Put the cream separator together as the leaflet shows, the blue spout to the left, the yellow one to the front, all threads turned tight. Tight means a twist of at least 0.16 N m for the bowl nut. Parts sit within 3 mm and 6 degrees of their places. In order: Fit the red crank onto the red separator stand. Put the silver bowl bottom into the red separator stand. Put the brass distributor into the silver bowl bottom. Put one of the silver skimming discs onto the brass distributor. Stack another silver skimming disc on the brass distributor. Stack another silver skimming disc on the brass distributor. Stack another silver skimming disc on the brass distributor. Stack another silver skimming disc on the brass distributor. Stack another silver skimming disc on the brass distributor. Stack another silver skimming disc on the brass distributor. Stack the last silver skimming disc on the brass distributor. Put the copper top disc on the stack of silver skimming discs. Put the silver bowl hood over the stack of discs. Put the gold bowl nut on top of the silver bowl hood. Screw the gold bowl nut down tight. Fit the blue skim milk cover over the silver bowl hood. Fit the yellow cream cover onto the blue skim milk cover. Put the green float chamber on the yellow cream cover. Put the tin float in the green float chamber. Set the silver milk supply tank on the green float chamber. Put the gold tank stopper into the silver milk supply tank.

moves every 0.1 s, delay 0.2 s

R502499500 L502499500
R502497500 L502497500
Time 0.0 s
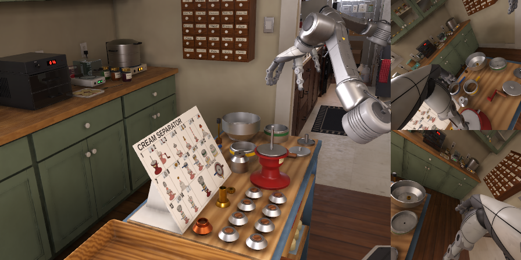C521 R627587671500600500433500574104t509490633i525612635m507613635r489613631e721551692 L579579562500600500567500426104t509510633i525388635m507387635r489387631e617586480

R502492500e498494499 L502492500e500492500
R502485499e498487499 L502484499e500485500
R502478499e498481499 L502478499e500479500
R502473499e498478498 L502473499e500475501
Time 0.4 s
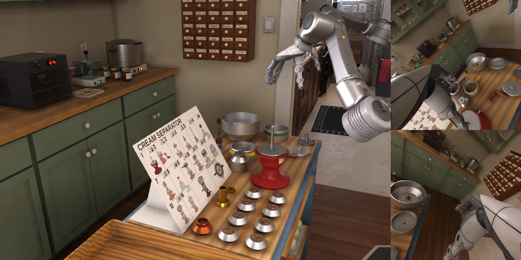C521 R627585672500600500433500574104t509490633i525612635m507613635r489613631e721550692 L578577562500600500567500426104t509510633i525388635m507387635r489387631e616585480

R501473500e498477498 L502473500e499474501
R501475500e498478498 L502475500e500475501
R502479500e498481499 L502478500e500479500
R502479500e498481499 L502479500e500479500
